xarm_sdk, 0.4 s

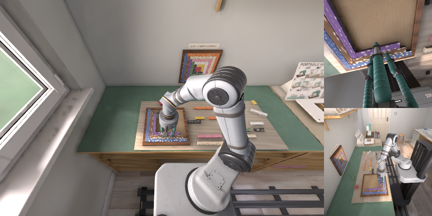R 357 133 851, 0 0 -100, 50 -86 0, 45. Base. Head 0 50. Camera 17 169 1519, 64 0 -77, 0 -100 0
arm.set_servo_cartesian([357.3, 133.5, 850.8, -180.0, 0.2, 30.1])
arm.set_gripper_position(300)
base.move(0.0, 0.0, 0.0)
head.move(0.0, 50.5)

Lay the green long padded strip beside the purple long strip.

arm.set_servo_cartesian([380.4, 126.4, 869.2, -180.2, 0.0, 32.1])
arm.set_gripper_position(48)
base.move(0.0, 0.1, 0.0)
